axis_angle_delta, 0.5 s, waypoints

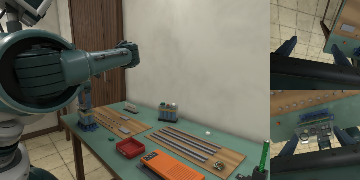R 275 155 120, 1 -1 -100, -1 -100 1, 97. L 339 491 153, 0 1 -100, 1 -100 -1, 96. Base. Camera -14 -620 347, 61 76 -21, 78 -63 -3

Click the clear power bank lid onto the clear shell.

right position: 0.3 -0.3 -0.8; gripper: 9.0
left position: 0.0 0.0 0.0; rotation: -0.58 0.20 -0.79 0.6
base: 0.0 0.0 0.0
